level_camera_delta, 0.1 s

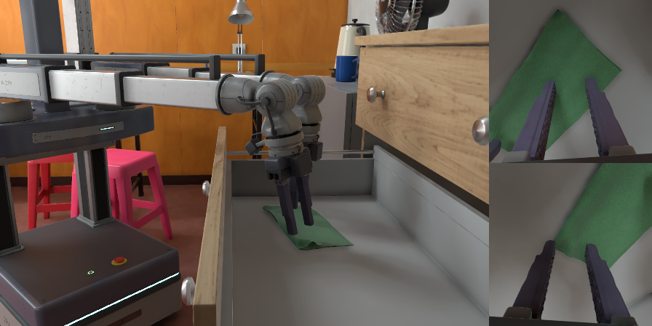R 104 317 747, 20 98 -5, 75 -12 65, 34. L 117 322 891, -4 100 2, 53 0 85, 34. Camera 922, 0 26 97, 100 0 0

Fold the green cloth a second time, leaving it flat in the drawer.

R500501505499488501500 L508501496498539498500
